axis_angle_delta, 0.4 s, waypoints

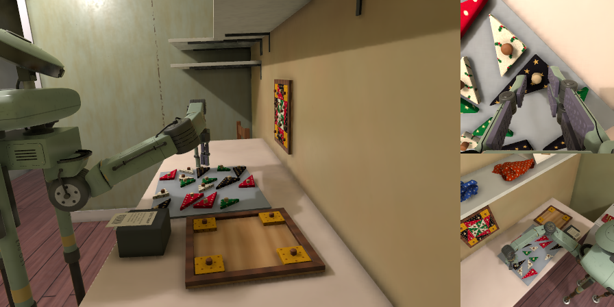R 590 427 52, 0 0 -100, 67 74 0, 30. Base. Camera 668 -890 426, 4 97 -25, 100 -5 -4

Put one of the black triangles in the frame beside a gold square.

position: 0.0 0.0 -1.2; rotation: 0.19 0.00 0.98 0.3; gripper: 1.8
base: 0.0 0.0 0.0
